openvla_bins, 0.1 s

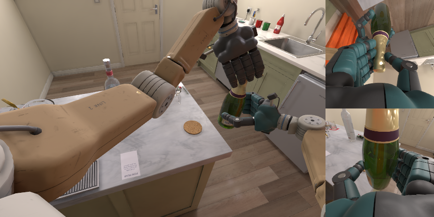R 318 4 730, -68 -25 69, 69 -53 49, 82, tips 0 -55 180, 43 52 184, 14 52 184, -14 52 184, -43 53 184. L 303 -129 608, 53 65 54, 6 -67 74, 21, tips 0 26 180, 43 -21 184, 14 -21 184, -14 -21 184, -43 -21 184. Camera 655, -1 -75 -66

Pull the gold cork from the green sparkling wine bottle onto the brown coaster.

128 128 128 128 128 128 110 128 128 128 128 128 128 128 128 128 128 128 128 128 128 128 128 128 128 128 128 128 9 128 128 128 128 128 128 128 128 128 128 128 128 128 128 128
